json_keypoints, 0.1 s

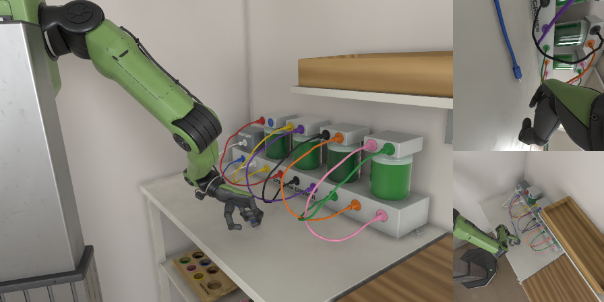R 25 -514 34, -77 -5 -64, 6 -100 1, 14, tips 18 27 106, 17 68 108, 6 44 74, -10 40 66. Base. Camera -797 -334 508, 95 -16 -28, -18 -98 -6
{"arm": {"points": [117.3, -507.8, 110.1, 23.8, -496.8, 33.7, 25.9, -530.9, 34.0], "thumb": [17.5, 26.5, 106.2], "index": [17.2, 67.6, 107.5], "middle": [6.3, 43.9, 73.9], "ring": [-10.1, 40.1, 66.3]}, "base": [0.0, 0.0, 0.000]}

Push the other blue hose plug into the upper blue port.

{"arm": {"points": [117.6, -509.1, 110.9, 24.1, -497.9, 34.5, 26.1, -532.4, 34.8], "thumb": [17.1, 26.2, 106.3], "index": [16.9, 67.5, 107.4], "middle": [6.2, 44.2, 74.0], "ring": [-10.1, 40.3, 66.3]}}
